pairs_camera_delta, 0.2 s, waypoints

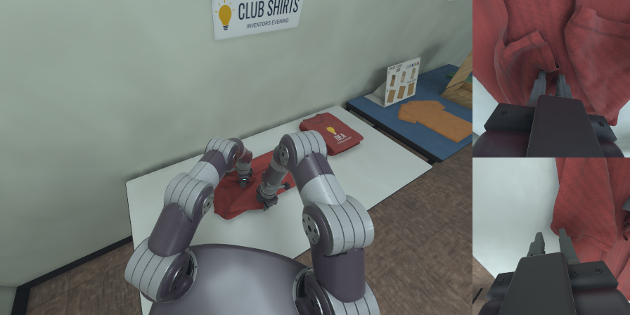R 132 224 836, -1 64 77, -46 -69 57, 30. L 35 138 957, 0 64 77, 7 76 -64, 23. Base. Camera 843, 0 -64 -77

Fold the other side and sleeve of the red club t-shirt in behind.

L: position x=+0 y=-1 z=+1 rotation rx=-0.2 ry=+0.0 rz=+0.0 grip=-6 | base forward=+0 left=+0 turn_left=+0.0
